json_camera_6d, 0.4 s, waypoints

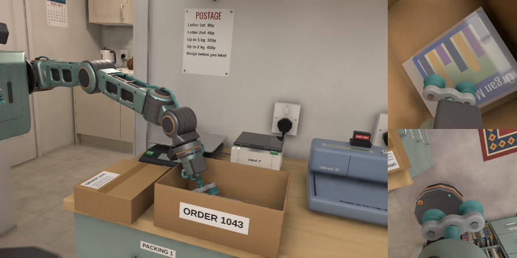R -366 -42 517, -5 97 25, -34 22 -91, 40. L 26 163 710, 33 94 -7, -91 29 -31, 40. Camera 367, 5 -97 -25
{"right": {"position": [-0.366, -0.042, 0.517], "rotation": [0.939, 0.135, -0.317, -0.341, 0.221, -0.914], "gripper": 0.040}, "left": {"position": [0.026, 0.163, 0.710], "rotation": [0.267, -0.163, -0.950, -0.906, 0.293, -0.305], "gripper": 0.040}}

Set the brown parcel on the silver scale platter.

{"right": {"position": [-0.366, -0.042, 0.517], "rotation": [0.939, 0.135, -0.317, -0.341, 0.221, -0.914], "gripper": 0.040}, "left": {"position": [0.008, 0.056, 0.688], "rotation": [0.325, -0.144, -0.935, -0.891, 0.284, -0.353], "gripper": 0.040}}
